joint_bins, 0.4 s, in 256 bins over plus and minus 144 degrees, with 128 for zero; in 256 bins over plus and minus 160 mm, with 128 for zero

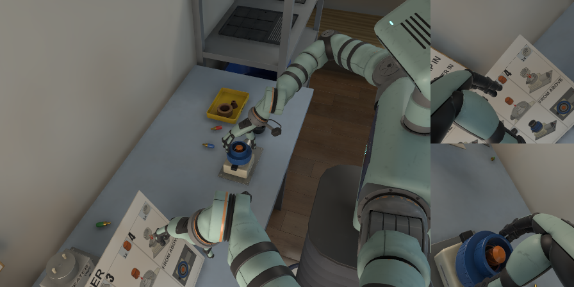R joints 55 62 -68 124 57 -70 79, 430 -144 101, 0 0 -100, 91 42 0, 71, tips 12 -2 104, 20 81 105, 5 82 105. L joints -6 111 21 132 102 -70 74, 382 326 308, 0 0 -100, -100 0 0, 81, tips 13 10 103, 18 -89 104, 3 -90 105. Torso joints 315. Base. Camera 168 637 990, 28 -63 -73, -93 -37 -4

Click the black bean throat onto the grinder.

129 133 130 132 132 122 137 220 128 128 128 128 128 128 128 128 128 128 128 128 128 128 128 128 255 128 128 128 128 128 128 128 128 128 128 128 128 128
